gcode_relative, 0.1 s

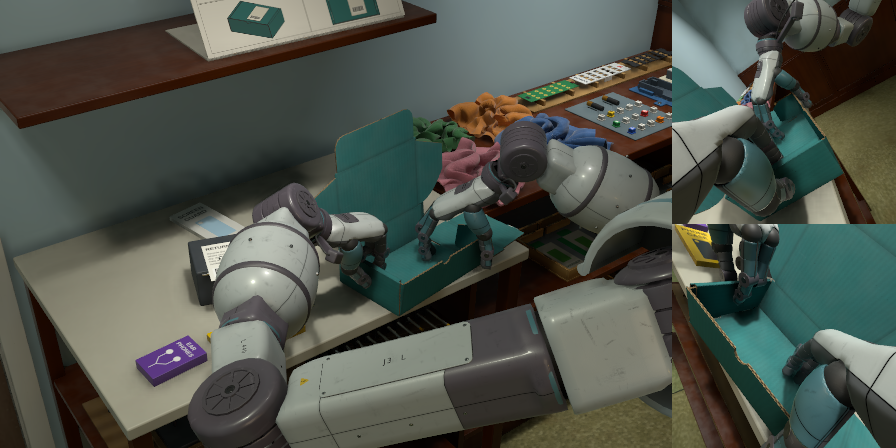R 696 -71 827, -6 -3 -100, 86 51 -7, 93, tips 22 1 154, 30 115 154, 6 114 155. L 712 124 852, 4 -24 -97, -14 96 -24, 0, tips 22 -47 151, 24 -70 154, 9 -56 79. Base. Camera -287 881 1732, 70 -48 -52, -57 -82 -2

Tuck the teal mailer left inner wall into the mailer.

T1 G91 G1 X0.0 Y0.0 Z0.0 A0.0 B0.0 C0.0 S99.8
T2 G91 G1 X-0.1 Y0.0 Z-5.0
T2 M100 (thumb) -1.0 4.1 2.0
T2 M100 (index) -1.1 -3.0 3.0
